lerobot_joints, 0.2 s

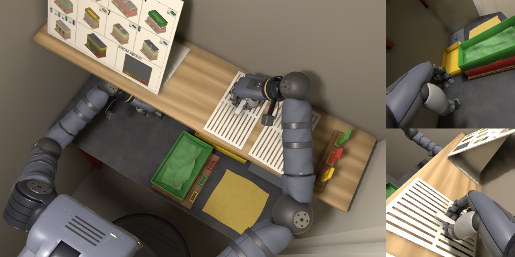R joints 95 25 -68 60 111 -90 -50, 608 -96 1178, 0 0 -100, 0 100 0, 9, tips 15 34 124, 21 58 126, 4 58 126, -13 52 121, -27 54 110. L joints 26 33 -18 92 76 -77 -52, 535 194 883, 6 -16 -98, -34 92 -17, 34, tips 15 -22 125, 21 -71 125, 4 -71 125, -12 -72 121, -27 -73 110. Torso joints 723. Base. Camera 160 -166 2115, 31 16 -94, 51 -86 3
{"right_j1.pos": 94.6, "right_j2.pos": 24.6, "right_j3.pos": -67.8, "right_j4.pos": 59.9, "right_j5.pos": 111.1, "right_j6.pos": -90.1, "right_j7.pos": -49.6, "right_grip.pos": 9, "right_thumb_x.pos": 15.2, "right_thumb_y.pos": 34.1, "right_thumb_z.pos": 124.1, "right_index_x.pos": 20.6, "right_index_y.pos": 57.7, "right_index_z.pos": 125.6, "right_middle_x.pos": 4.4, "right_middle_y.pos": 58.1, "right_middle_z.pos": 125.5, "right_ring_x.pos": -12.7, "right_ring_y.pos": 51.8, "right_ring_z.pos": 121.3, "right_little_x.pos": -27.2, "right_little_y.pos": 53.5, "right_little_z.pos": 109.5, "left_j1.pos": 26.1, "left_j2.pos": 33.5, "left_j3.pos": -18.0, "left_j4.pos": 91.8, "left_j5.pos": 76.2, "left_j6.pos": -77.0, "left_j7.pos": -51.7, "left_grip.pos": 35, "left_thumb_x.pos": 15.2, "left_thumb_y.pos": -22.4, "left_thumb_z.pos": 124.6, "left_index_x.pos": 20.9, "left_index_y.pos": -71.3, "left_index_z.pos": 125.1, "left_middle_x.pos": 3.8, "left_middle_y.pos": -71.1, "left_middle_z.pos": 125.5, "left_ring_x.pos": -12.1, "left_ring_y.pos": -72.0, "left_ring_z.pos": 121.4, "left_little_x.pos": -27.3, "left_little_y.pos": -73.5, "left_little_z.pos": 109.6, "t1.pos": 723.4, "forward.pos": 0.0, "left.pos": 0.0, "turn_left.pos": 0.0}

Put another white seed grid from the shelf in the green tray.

{"right_j1.pos": 95.7, "right_j2.pos": 24.2, "right_j3.pos": -67.4, "right_j4.pos": 59.3, "right_j5.pos": 111.2, "right_j6.pos": -91.1, "right_j7.pos": -49.1, "right_grip.pos": 0, "right_thumb_x.pos": 17.4, "right_thumb_y.pos": 53.6, "right_thumb_z.pos": 117.1, "right_index_x.pos": 20.0, "right_index_y.pos": 46.6, "right_index_z.pos": 121.7, "right_middle_x.pos": 4.7, "right_middle_y.pos": 51.0, "right_middle_z.pos": 122.4, "right_ring_x.pos": -12.7, "right_ring_y.pos": 51.8, "right_ring_z.pos": 121.3, "right_little_x.pos": -27.0, "right_little_y.pos": 53.5, "right_little_z.pos": 109.5, "left_j1.pos": 26.1, "left_j2.pos": 33.5, "left_j3.pos": -18.0, "left_j4.pos": 91.9, "left_j5.pos": 76.2, "left_j6.pos": -77.0, "left_j7.pos": -51.7, "left_grip.pos": 35, "left_thumb_x.pos": 15.3, "left_thumb_y.pos": -22.2, "left_thumb_z.pos": 124.6, "left_index_x.pos": 20.9, "left_index_y.pos": -71.4, "left_index_z.pos": 125.1, "left_middle_x.pos": 3.8, "left_middle_y.pos": -71.2, "left_middle_z.pos": 125.4, "left_ring_x.pos": -12.1, "left_ring_y.pos": -72.0, "left_ring_z.pos": 121.3, "left_little_x.pos": -27.3, "left_little_y.pos": -73.7, "left_little_z.pos": 109.6, "t1.pos": 723.4, "forward.pos": 0.0, "left.pos": 0.0, "turn_left.pos": 0.0}
